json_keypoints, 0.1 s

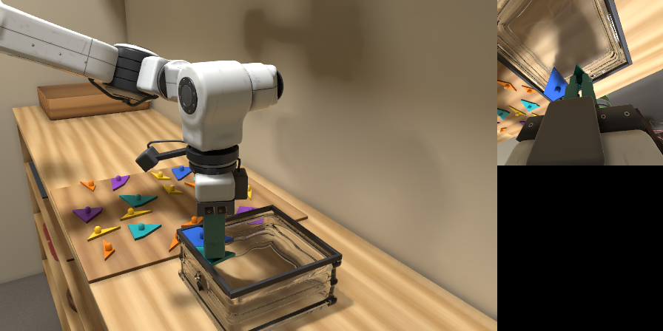R 668 -273 102, 0 0 -100, -40 -92 0, 11. Base. Camera 422 -757 440, 49 79 -37, 85 -52 2
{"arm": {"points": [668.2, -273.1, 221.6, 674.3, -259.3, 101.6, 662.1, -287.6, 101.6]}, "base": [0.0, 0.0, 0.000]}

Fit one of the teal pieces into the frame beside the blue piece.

{"arm": {"points": [668.2, -272.9, 221.5, 676.5, -254.3, 101.4, 659.9, -292.6, 101.6]}, "base": [0.1, 0.0, 0.000]}
